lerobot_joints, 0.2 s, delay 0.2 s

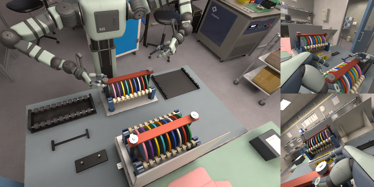R joints 73 73 72 128 -25 15 -28, 481 -128 180, 27 95 -13, 96 -28 -1, 33, tips 13 8 105, 12 70 106, 6 36 62, -9 34 55. L joints 156 58 8 114 -11 -35 -15, 453 180 265, -28 -80 -53, -94 33 0, 34, tips 13 -8 104, 13 -71 105, 6 -36 62, -8 -33 55. Torso joints 765. Base. Camera 1009 -220 734, -55 32 -77, 41 91 9
{"right_j1.pos": 72.9, "right_j2.pos": 73.4, "right_j3.pos": 71.9, "right_j4.pos": 128.4, "right_j5.pos": -25.2, "right_j6.pos": 14.7, "right_j7.pos": -28.1, "right_grip.pos": 41, "right_thumb_x.pos": 12.7, "right_thumb_y.pos": 7.6, "right_thumb_z.pos": 104.7, "right_index_x.pos": 12.4, "right_index_y.pos": 70.3, "right_index_z.pos": 105.7, "right_middle_x.pos": 5.5, "right_middle_y.pos": 36.3, "right_middle_z.pos": 62.4, "right_ring_x.pos": -8.6, "right_ring_y.pos": 33.9, "right_ring_z.pos": 55.4, "left_j1.pos": 155.9, "left_j2.pos": 58.4, "left_j3.pos": 7.5, "left_j4.pos": 113.6, "left_j5.pos": -11.3, "left_j6.pos": -34.5, "left_j7.pos": -14.8, "left_grip.pos": 42, "left_thumb_x.pos": 12.7, "left_thumb_y.pos": -7.6, "left_thumb_z.pos": 104.2, "left_index_x.pos": 12.9, "left_index_y.pos": -71.1, "left_index_z.pos": 105.3, "left_middle_x.pos": 5.6, "left_middle_y.pos": -36.5, "left_middle_z.pos": 62.0, "left_ring_x.pos": -8.3, "left_ring_y.pos": -33.4, "left_ring_z.pos": 55.3, "t1.pos": 765.2, "forward.pos": 0.0, "left.pos": 0.0, "turn_left.pos": 0.0}

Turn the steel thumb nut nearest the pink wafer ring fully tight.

{"right_j1.pos": 76.3, "right_j2.pos": 76.4, "right_j3.pos": 72.8, "right_j4.pos": 130.0, "right_j5.pos": -20.4, "right_j6.pos": 14.0, "right_j7.pos": -25.9, "right_grip.pos": 41, "right_thumb_x.pos": 12.1, "right_thumb_y.pos": 7.6, "right_thumb_z.pos": 104.8, "right_index_x.pos": 12.3, "right_index_y.pos": 70.5, "right_index_z.pos": 105.7, "right_middle_x.pos": 5.5, "right_middle_y.pos": 36.2, "right_middle_z.pos": 61.7, "right_ring_x.pos": -8.8, "right_ring_y.pos": 34.0, "right_ring_z.pos": 54.6, "left_j1.pos": 155.9, "left_j2.pos": 58.4, "left_j3.pos": 7.5, "left_j4.pos": 113.6, "left_j5.pos": -11.2, "left_j6.pos": -34.5, "left_j7.pos": -14.8, "left_grip.pos": 42, "left_thumb_x.pos": 12.5, "left_thumb_y.pos": -7.3, "left_thumb_z.pos": 104.1, "left_index_x.pos": 12.9, "left_index_y.pos": -70.9, "left_index_z.pos": 105.3, "left_middle_x.pos": 5.6, "left_middle_y.pos": -36.5, "left_middle_z.pos": 62.1, "left_ring_x.pos": -8.1, "left_ring_y.pos": -34.2, "left_ring_z.pos": 54.7, "t1.pos": 765.2, "forward.pos": 0.1, "left.pos": 0.2, "turn_left.pos": 0.0}
